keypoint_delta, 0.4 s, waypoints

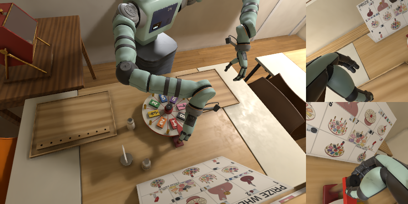R 173 578 224, 0 100 0, -43 0 -90, 24, tips 12 19 104, 18 56 105, 3 57 106. L 434 514 527, -27 96 -13, -40 1 92, 57, tips 13 -4 104, 18 -74 105, 4 -74 105. Base. Camera 706, 5 83 55, 100 -7 0

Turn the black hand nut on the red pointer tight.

R501501501480499513519499488t500494500i500506500m500506500 L500500500499501504503500496t500500500i500500500m500500500 B500500500
